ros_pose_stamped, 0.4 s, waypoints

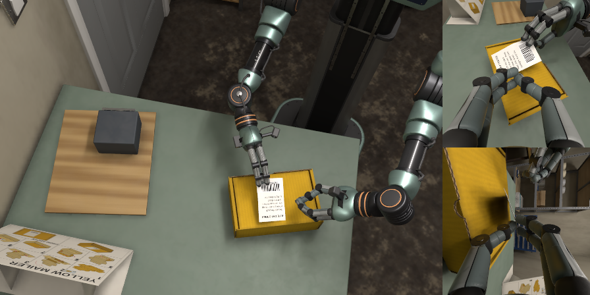R 519 -74 130, 73 63 -25, 22 14 97, 0, tips 0 -7 146, 12 6 147, -12 7 147. L 535 49 148, 11 -80 -59, -99 -14 0, 0, tips 0 5 145, 12 -5 146, -12 -5 146. Base. Camera 994 21 1278, -40 -18 -90, -44 90 1
right_pose: {position: {x: 0.5194, y: -0.0739, z: 0.1296}, orientation: {x: 0.345, y: 0.713, z: 0.560, w: 0.245}}
right_gripper: {position: 0.0000}
right_thumb: {thumb_x: 0.0000, thumb_y: -0.0074, thumb_z: 0.1456}
right_index: {index_x: 0.0115, index_y: 0.0064, index_z: 0.1472}
right_middle: {middle_x: -0.0115, middle_y: 0.0071, middle_z: 0.1469}
left_pose: {position: {x: 0.5346, y: 0.0487, z: 0.1483}, orientation: {x: 0.673, y: -0.585, z: 0.341, w: 0.297}}
left_gripper: {position: 0.0000}
left_thumb: {thumb_x: 0.0000, thumb_y: 0.0045, thumb_z: 0.1445}
left_index: {index_x: 0.0115, index_y: -0.0045, index_z: 0.1463}
left_middle: {middle_x: -0.0115, middle_y: -0.0045, middle_z: 0.1463}
base: {forward: 0.0000, left: 0.0000, turn_left: 0.000}

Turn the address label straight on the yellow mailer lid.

right_pose: {position: {x: 0.5161, y: -0.0756, z: 0.1256}, orientation: {x: 0.345, y: 0.713, z: 0.559, w: 0.245}}
right_thumb: {thumb_x: 0.0000, thumb_y: -0.0033, thumb_z: 0.1440}
right_index: {index_x: 0.0115, index_y: 0.0024, index_z: 0.1454}
right_middle: {middle_x: -0.0115, middle_y: 0.0036, middle_z: 0.1453}
left_pose: {position: {x: 0.5346, y: 0.0487, z: 0.1484}, orientation: {x: 0.673, y: -0.585, z: 0.341, w: 0.297}}
left_thumb: {thumb_x: 0.0000, thumb_y: 0.0033, thumb_z: 0.1446}
left_index: {index_x: 0.0115, index_y: -0.0030, index_z: 0.1459}
left_middle: {middle_x: -0.0115, middle_y: -0.0030, middle_z: 0.1459}
